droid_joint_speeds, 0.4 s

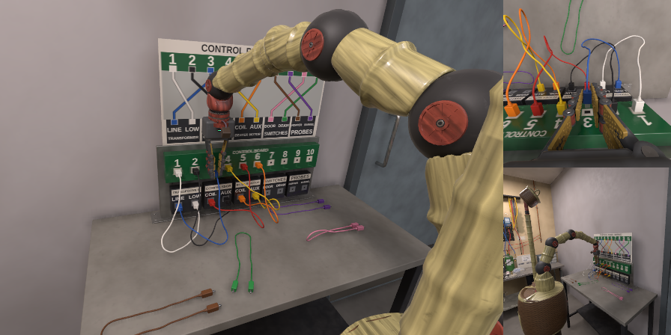R joints -17 27 35 51 -1 63 10, 742 217 215, 7 1 -100, -13 99 0, 18. Torso joints 260. Base. Camera -115 371 612, 87 -28 -40, -27 -96 8

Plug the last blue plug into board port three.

[0.01, 0.07, -0.04, -0.08, 0.02, 0.09, -0.03, 1.00, 0.000, 0.000, 0.000, 0.000]
